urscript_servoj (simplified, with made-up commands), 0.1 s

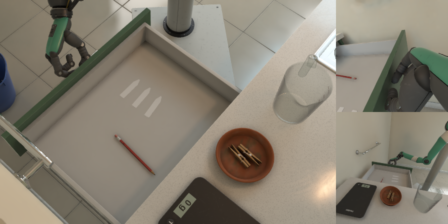R joints 69 7 86 53 -73 -15, 459 -391 837, 50 49 -71, 71 -71 0, 4, tips 24 41 133, 26 76 135, 9 54 93. Camera 1132 -209 1893, -44 6 -90, 8 100 3
servoj([1.2074, 0.1200, 1.5065, 0.9178, -1.2753, -0.2667])
rq_move(247)
set_thumb([0.024, 0.041, 0.133])
set_index([0.026, 0.076, 0.135])
set_middle([0.009, 0.054, 0.093])

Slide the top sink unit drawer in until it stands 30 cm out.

servoj([1.1558, 0.0983, 1.5318, 0.9058, -1.2383, -0.2317])
set_thumb([0.024, 0.041, 0.134])
set_index([0.027, 0.076, 0.136])
